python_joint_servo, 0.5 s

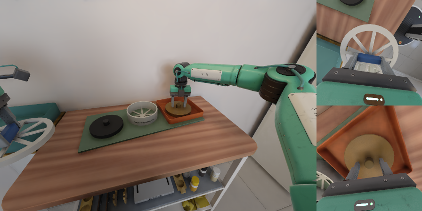R joints 113 35 -115 74 -69 85 -133, 703 -267 53, -1 0 -100, -22 -98 0, 60. L joints 150 60 -125 114 -58 96 154, 455 328 189, 0 -1 -100, -96 -29 0, 66. Torso joints 462. Base. Camera 143 -19 419, 83 -18 -52, -21 -98 0
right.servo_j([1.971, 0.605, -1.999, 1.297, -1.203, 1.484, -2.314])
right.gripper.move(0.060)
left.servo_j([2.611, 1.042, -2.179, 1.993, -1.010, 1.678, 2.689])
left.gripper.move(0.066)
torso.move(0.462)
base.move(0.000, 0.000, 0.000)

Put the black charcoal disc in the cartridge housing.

right.servo_j([2.020, 0.499, -1.947, 1.281, -1.154, 1.549, -2.217])
left.servo_j([2.611, 1.042, -2.179, 1.992, -1.010, 1.679, 2.688])
left.gripper.move(0.057)
